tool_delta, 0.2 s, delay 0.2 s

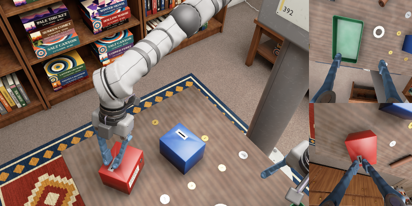R -139 680 371, -12 95 -28, 92 0 -40, 10. L 296 631 247, 0 100 0, -55 0 84, 124. Camera 790, -2 76 65, 100 3 0

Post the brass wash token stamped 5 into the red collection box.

R523513426500500500540 L500500500
